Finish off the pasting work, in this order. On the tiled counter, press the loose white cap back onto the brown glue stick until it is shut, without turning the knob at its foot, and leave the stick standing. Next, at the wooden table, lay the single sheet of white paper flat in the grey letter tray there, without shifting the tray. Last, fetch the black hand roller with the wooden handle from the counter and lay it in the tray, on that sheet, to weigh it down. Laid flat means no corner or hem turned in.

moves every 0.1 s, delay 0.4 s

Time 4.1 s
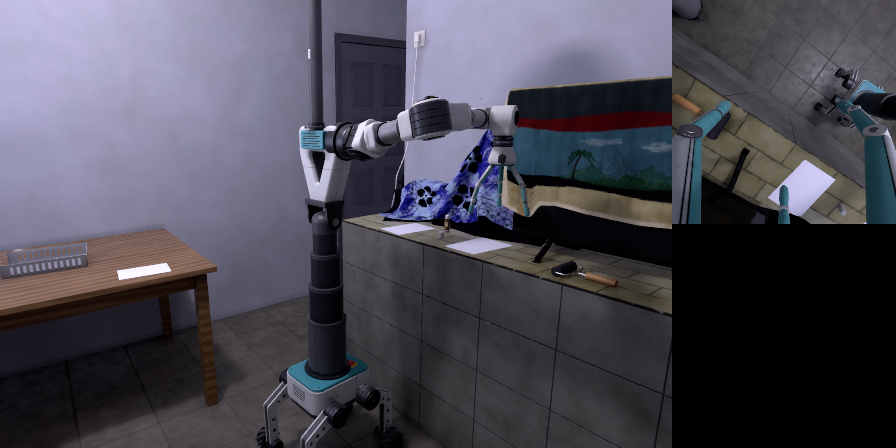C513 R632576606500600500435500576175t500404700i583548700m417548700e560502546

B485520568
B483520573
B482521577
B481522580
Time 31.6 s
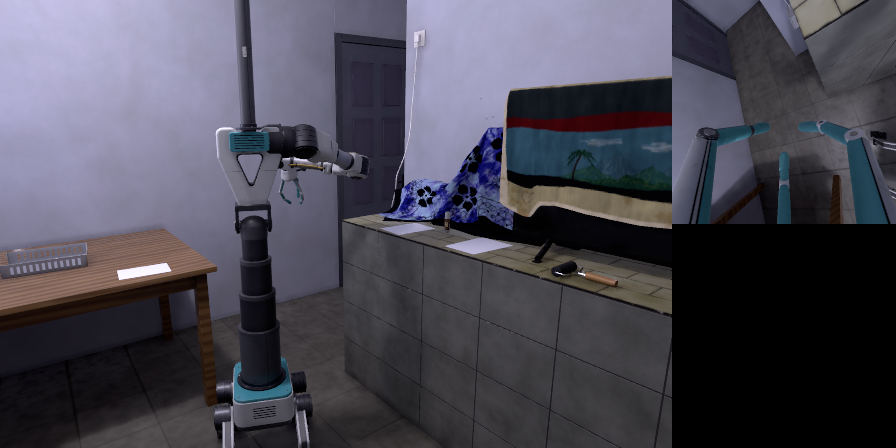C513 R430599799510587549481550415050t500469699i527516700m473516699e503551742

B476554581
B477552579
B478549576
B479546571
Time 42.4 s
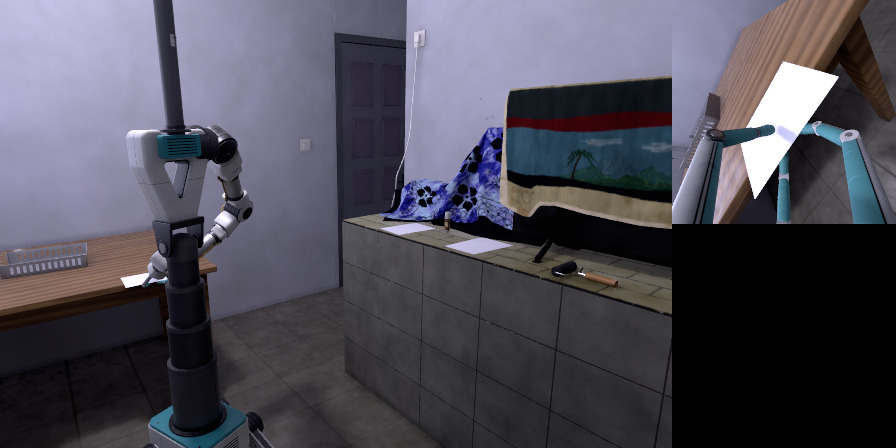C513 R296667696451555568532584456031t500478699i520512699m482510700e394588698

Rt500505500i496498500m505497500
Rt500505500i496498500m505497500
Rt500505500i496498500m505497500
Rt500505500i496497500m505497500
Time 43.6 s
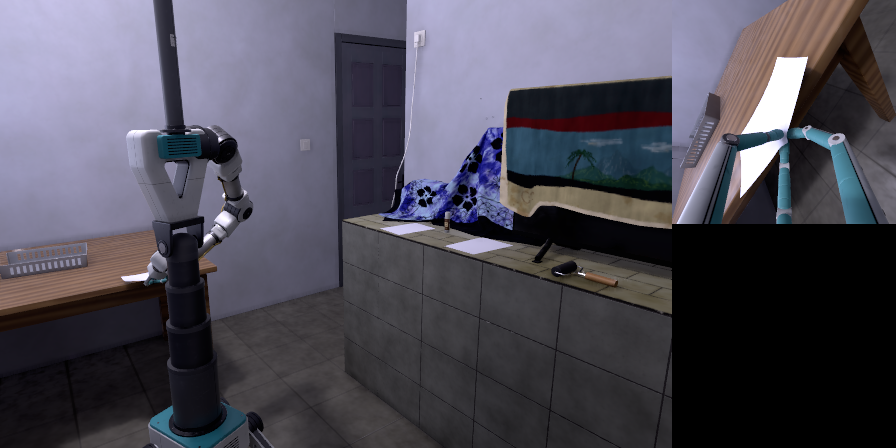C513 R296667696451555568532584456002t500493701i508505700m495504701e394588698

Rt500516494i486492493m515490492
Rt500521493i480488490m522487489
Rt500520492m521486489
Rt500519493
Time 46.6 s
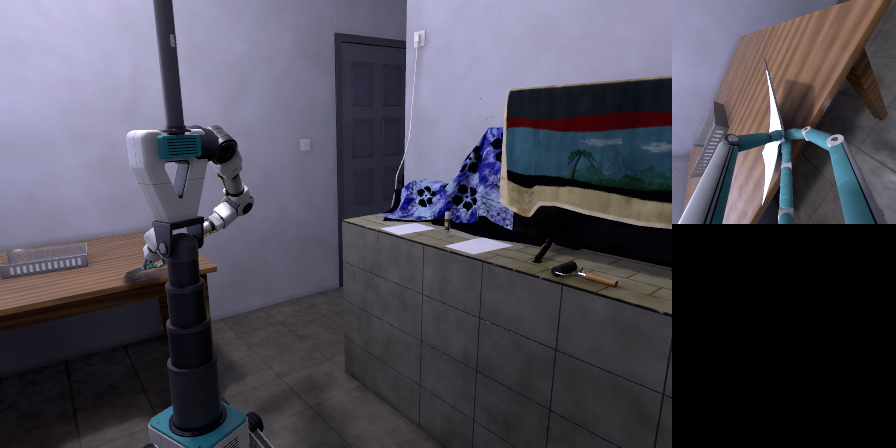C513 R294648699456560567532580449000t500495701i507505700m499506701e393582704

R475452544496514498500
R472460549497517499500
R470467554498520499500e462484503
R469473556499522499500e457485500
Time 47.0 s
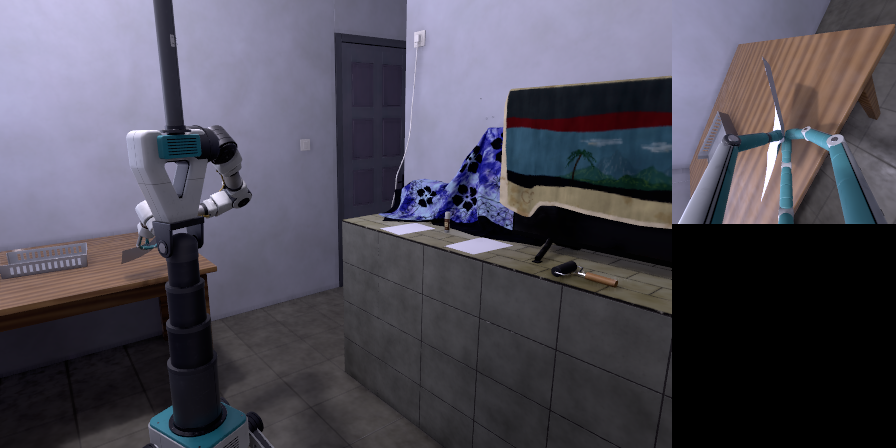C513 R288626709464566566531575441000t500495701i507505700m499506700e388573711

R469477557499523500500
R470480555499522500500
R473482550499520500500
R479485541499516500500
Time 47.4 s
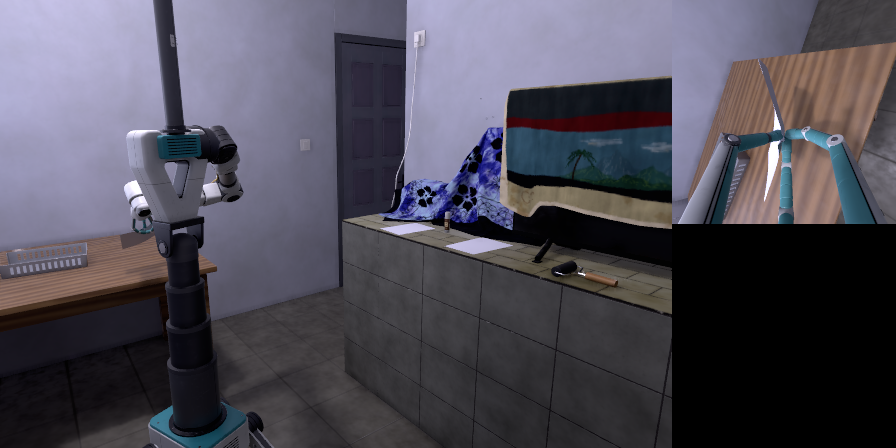C513 R280615725478569569520572434000t500495701i507505700m499506700e377568711

R484488530499512500500
R491492518
hold
hold
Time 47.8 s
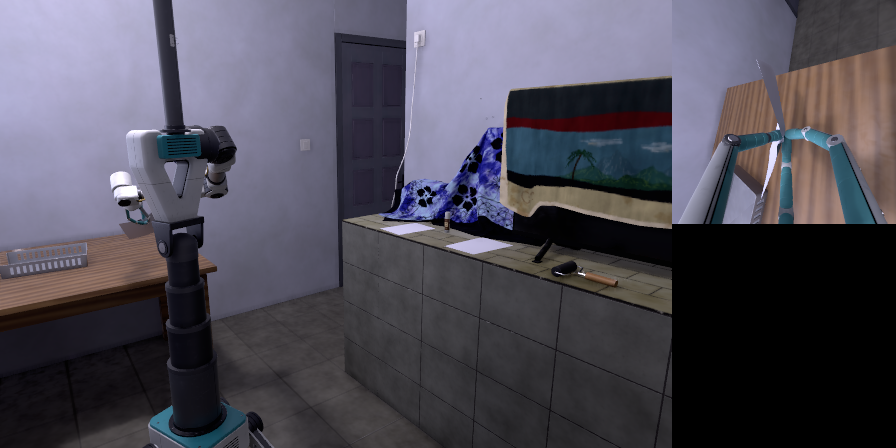C513 R272610740493570571507571430000t500495701i507505700m499506700e365565710

hold
hold
hold
hold
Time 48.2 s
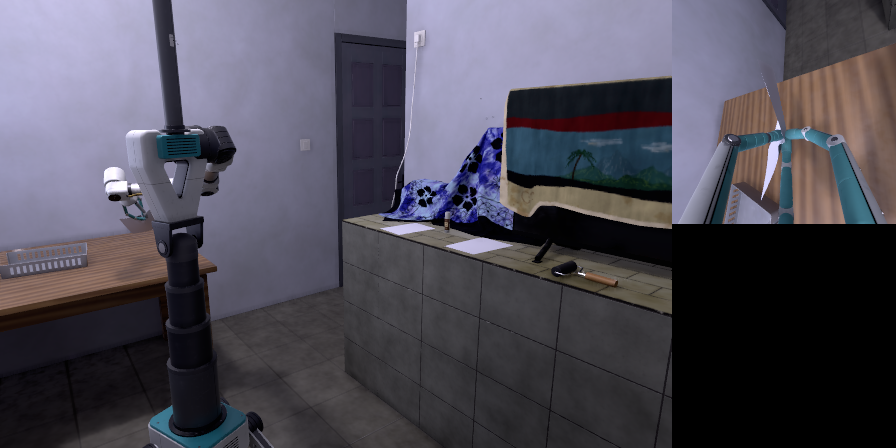C513 R269607748501571570499570429000t500495701i507505700m499506700e358562708

B503499503
B512497510
B524495519
B535493528
B545491536
B554489543
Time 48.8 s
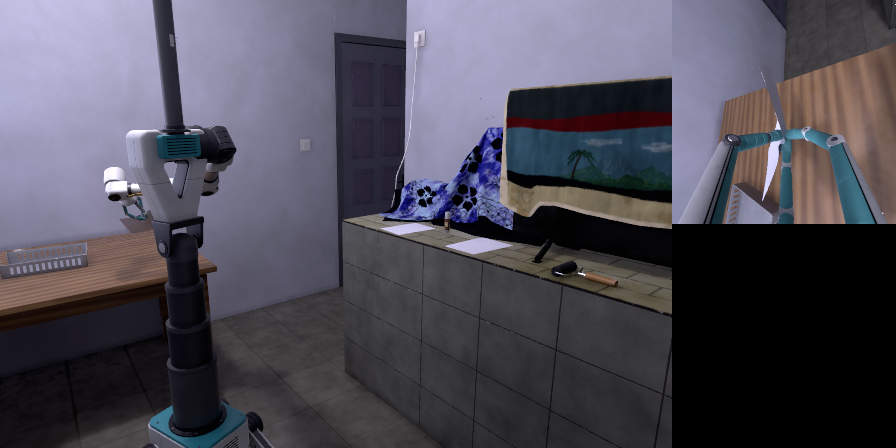C513 R267607748500571571500571429000t500495701i507505700m499506700e355562709

B561488548
B564488551
B565488552
B565489552
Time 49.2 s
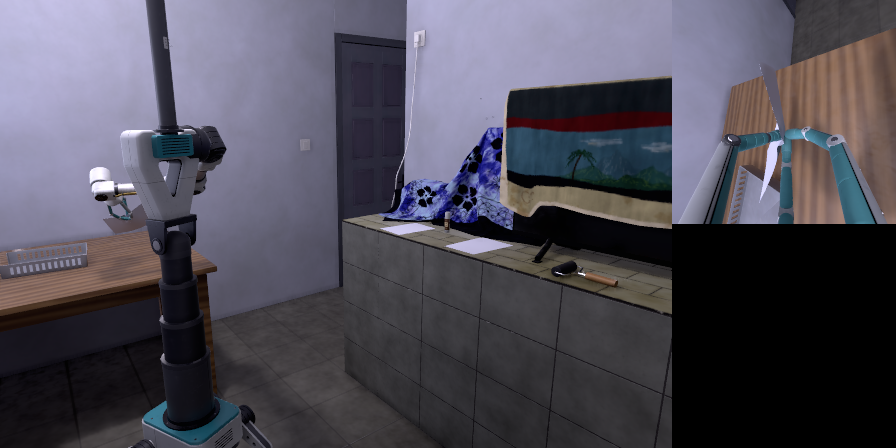C513 R241607749494571570506571430000t500495701i507505700m499506700e329562720

B562489550
B555490545
B547491538
B538492531
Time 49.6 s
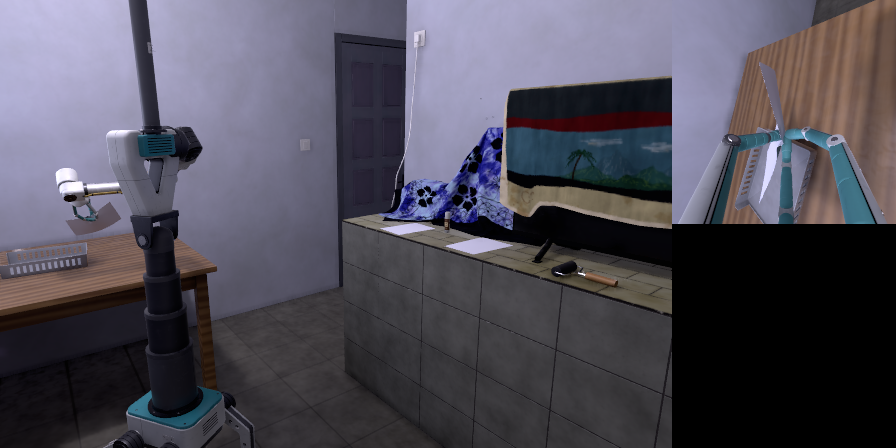C513 R202607748485571569515571431000t500495701i507505700m499506700e299562728

R502497498500500501500 B527494522
B515497512
hold
hold
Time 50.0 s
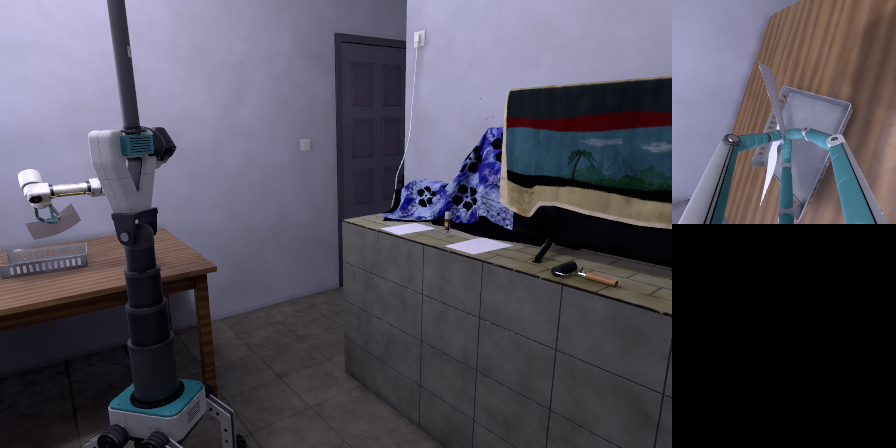C513 R164607739476571566525571434000t500495701i507505700m499506700e262562733

hold
hold
hold
hold
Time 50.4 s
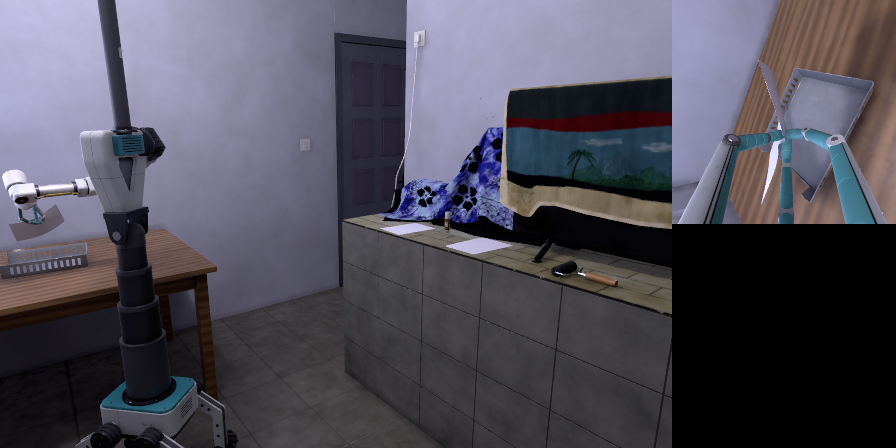C513 R152607735473571565527571435000t500495701i507505700m499506700e250562734

hold
hold
hold
R498507505
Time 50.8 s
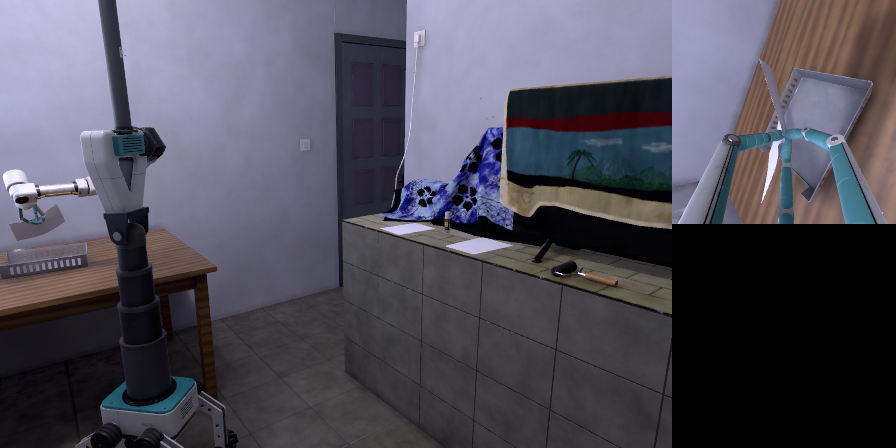C513 R152607735473571565527571435000t500495701i507505700m499506700e250562734

R495516511500501500500
R491527518
R488534522500502500500
R487539525
R487541526500502500500
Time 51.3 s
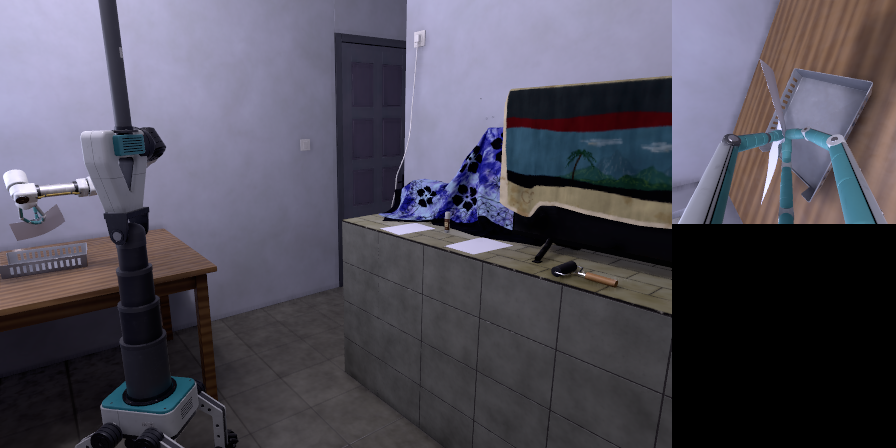C513 R152608736473571565527571434000t500495701i507505700m499506700e251563734

R489543525500502500500
R490545522
R493547515499501500500
R497548508498500500500
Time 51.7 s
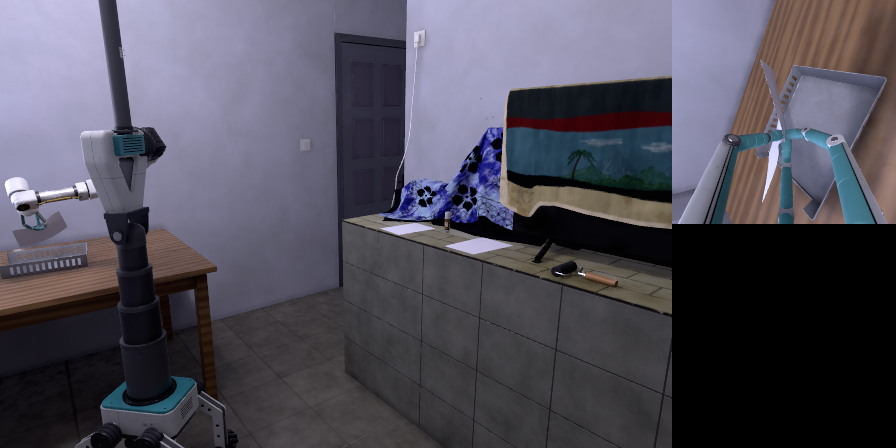C513 R148617742474571566526571434000t500495701i507505700m499506700e250564732

R500549501493500498500
R503549497489500496500
R504547494484500495500
R506545492481500494500
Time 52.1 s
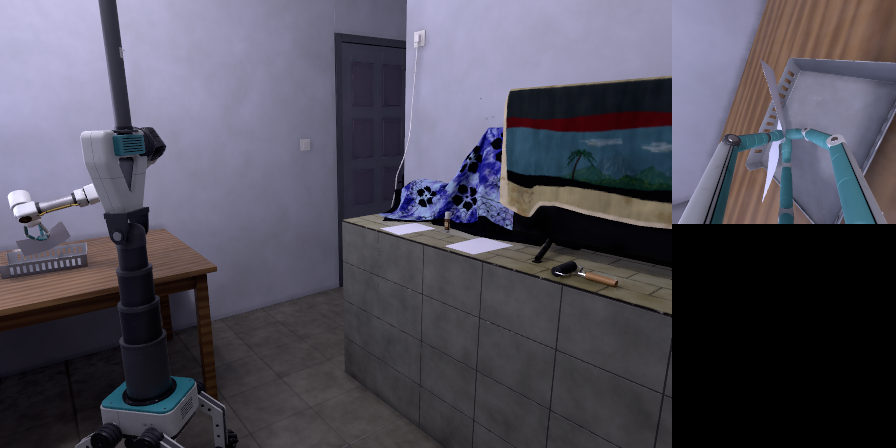C513 R144632750476571566525570433000t500495701i507505700m499506700e249568727

R506540491482500494500
R506532491485499495500
R504520494490500497500
hold
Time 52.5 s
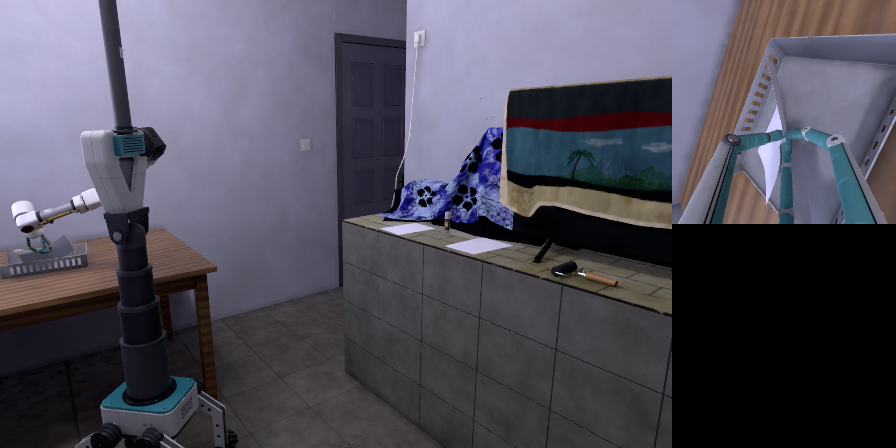C513 R145648749479578559527562427000t500495701i507505700m499506700e248571723

hold
R501499499499500500500
R501499499
hold
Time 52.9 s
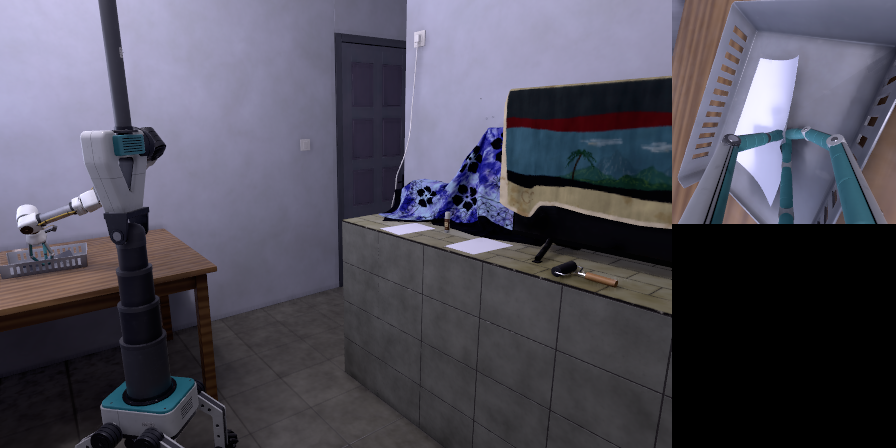C513 R147661746484588544531547417000t500495701i507504700m499505700e247573719

hold
hold
Ri481488491
Rt500511494i487492493m510489493
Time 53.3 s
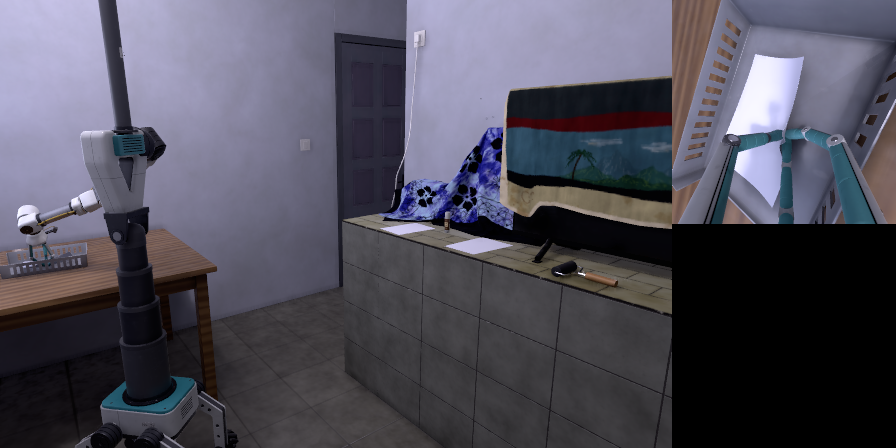C513 R146662746484589542531545416000t500495701i507504700m499505700e247573719

Rt500497497i500499497m496497497
Rt500488499i508504499m486503499
Rt500487500i510506500m484505500
Rm488506501
Rt500497500i503502501m496502501
hold
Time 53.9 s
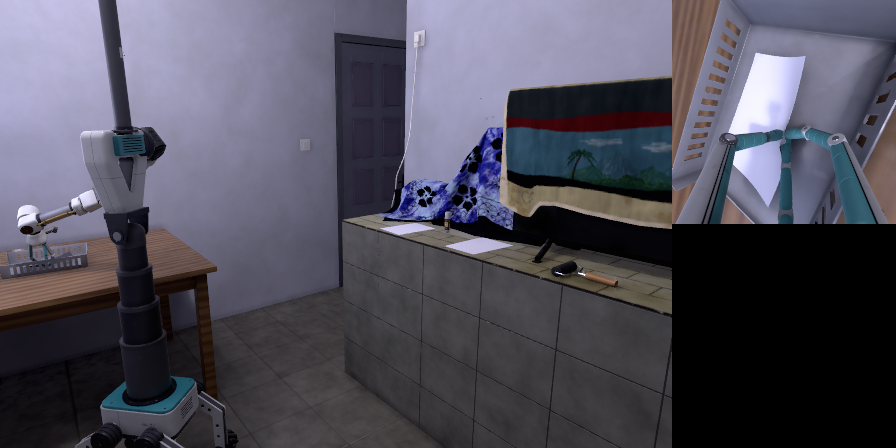C513 R147662746484589542531545416001t500492699i507503698m497504698e247573719

Rt500501500
hold
hold
hold
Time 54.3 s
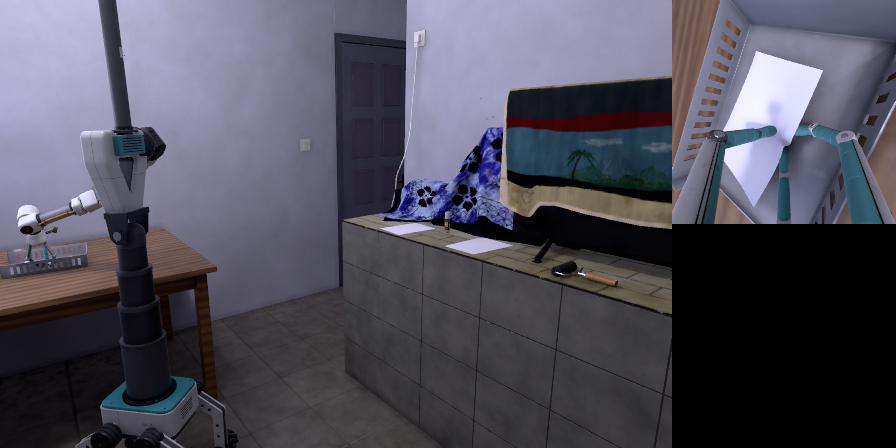C513 R147662746484589542531545416024t500481699i516509700m484509700e247573719

hold
hold
R502497499
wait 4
R502497496497500499500
R503495493493500497500
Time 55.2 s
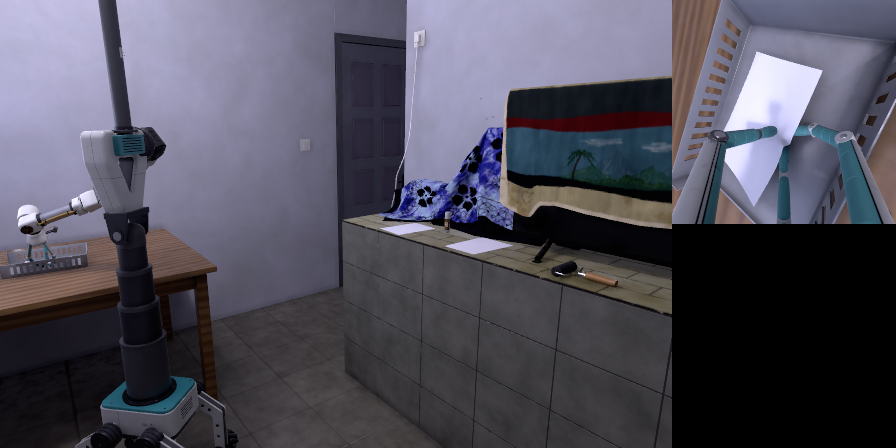C513 R147662746484589542531545416024t500482699i516509700m484509700e247573719

R504492490487500495500
R505486488483500494500
R505471488484500495500
R505453488487500496500e500479521
R504437491491499497500
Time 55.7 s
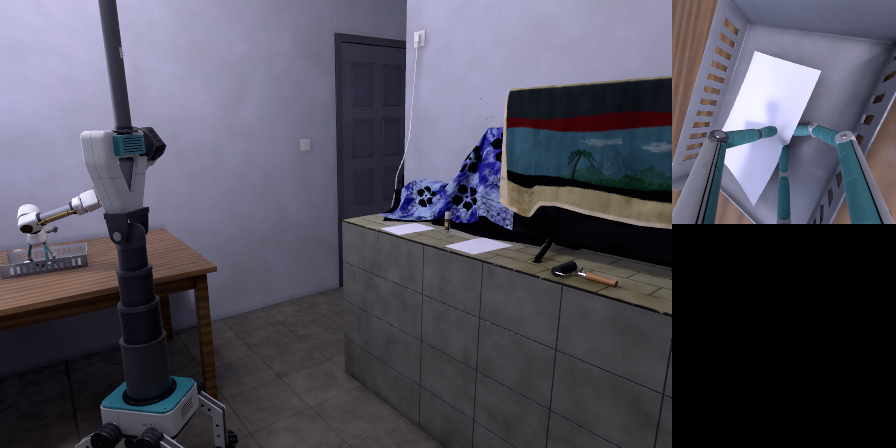C513 R147661745486591539532541415024t500482699i516509700m484509700e247572720

R504429494494499498500
R505425498495500498500
R509425501
R521432509497501498500
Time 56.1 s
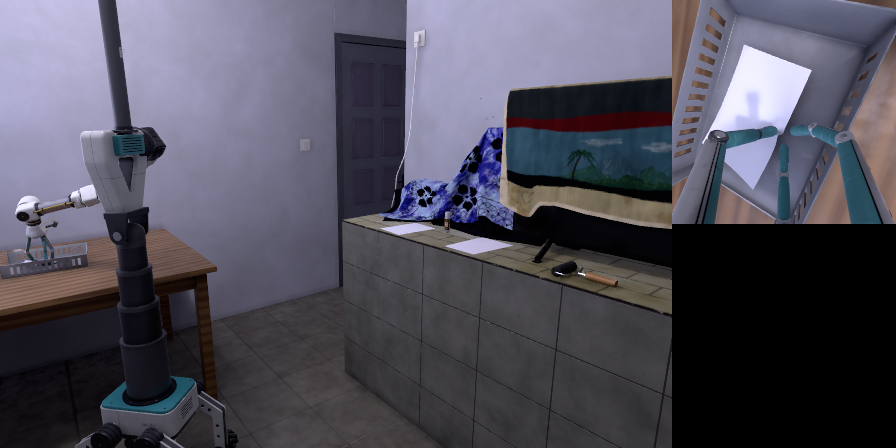C513 R149653740491597524533525409024t500482699i516509700m484509700e247566726

R536443517497501498500
R551458525499505498500
R560471530501510498500
R565481532503513498500
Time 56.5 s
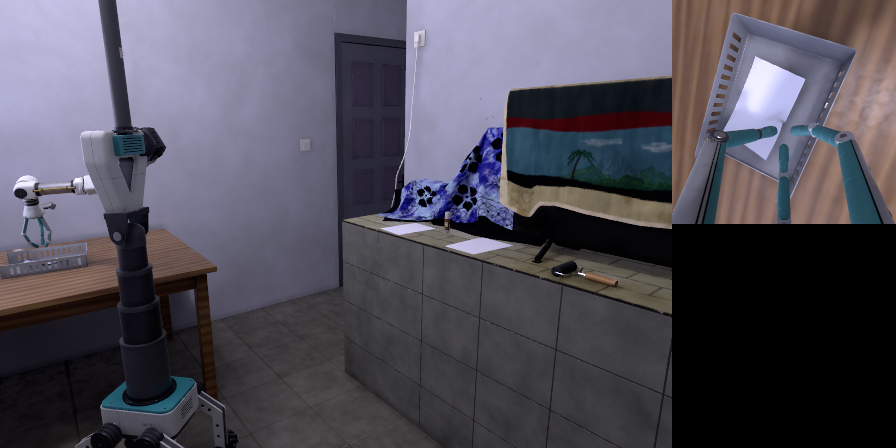C513 R150630740493598519534520408024t500482699i516509700m484509700e249559734

R566486532503515497500
R567488532503516497500
R567488532503516497500e551491531
R567488532504516498500e552486530
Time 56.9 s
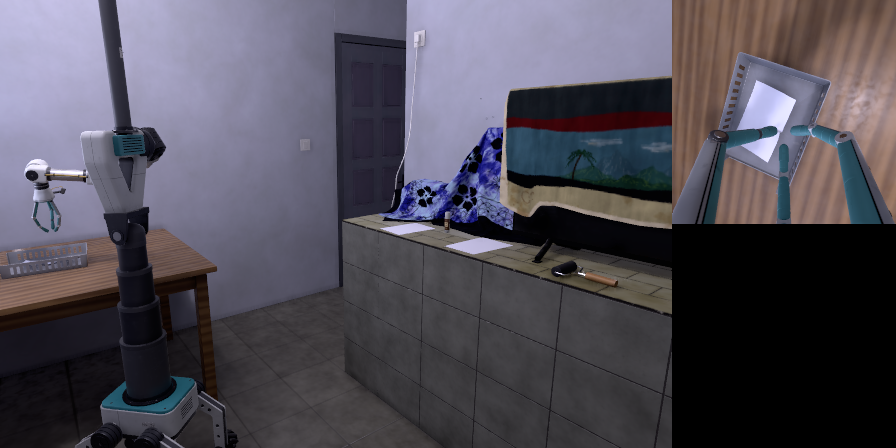C513 R163618747495598518530519407024t500482699i516509700m484509700e258557744

R567489532504516497500
R567489532504516497500
R567490532504516497500
R567489533504516498500
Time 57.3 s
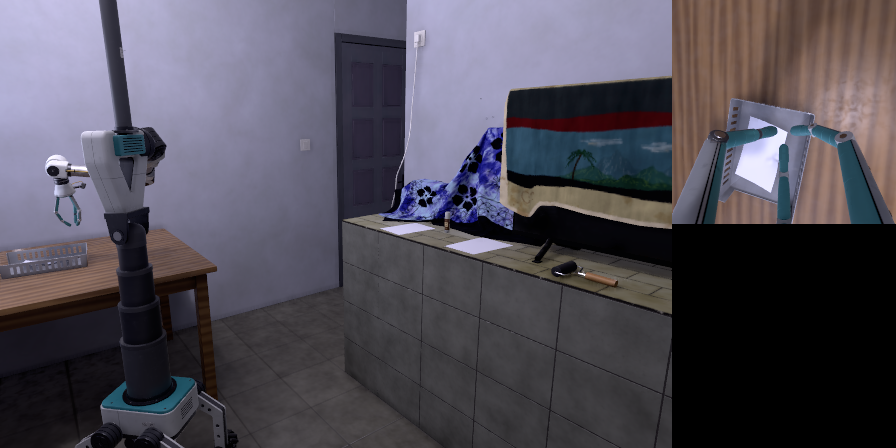C513 R184614758500598522515522403024t500482699i516509700m484509700e274556756

R567489533504516498500
R566489533503516498500
R566489532503516497500
R566489532503516497500
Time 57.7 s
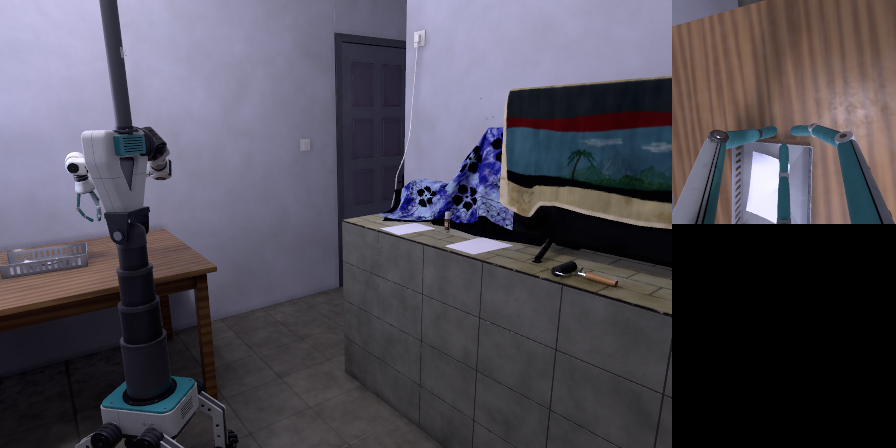C513 R207611770507596526496526404024t500482699i516509700m484509700e295549766

R566489532504515497500
R567489533504515498500
R567489533504516498500
R567488533504516498500
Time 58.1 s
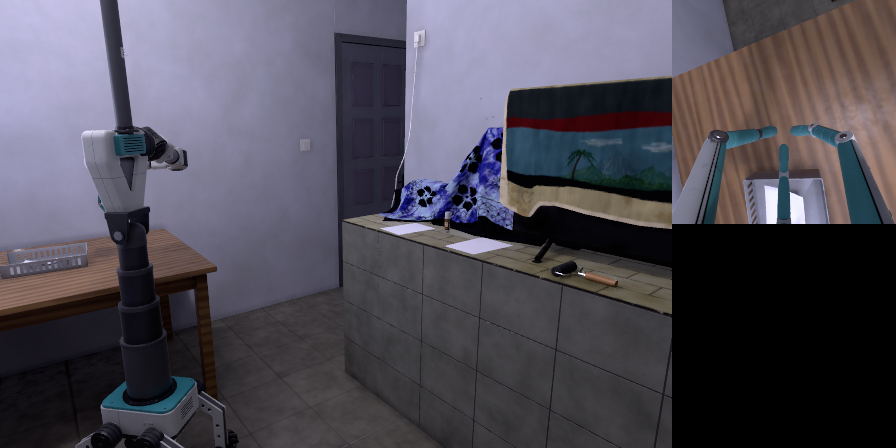C513 R228608782514595528480530407024t500482699i516509700m484509700e312537772

R566489533503516498500
R566489533503516498500e534448489
R567489533503516498500e531453487
R567489533504516498500e528459486
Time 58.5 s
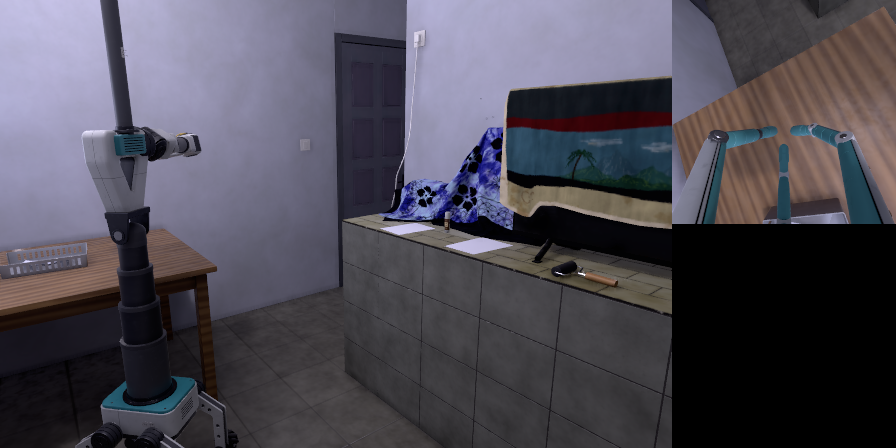C513 R247606792519594529468534412024t500482699i516509700m484509700e324523773

R567489533504516498500
R567489533504516498500
R567489534504516498500
R567489534504516498500
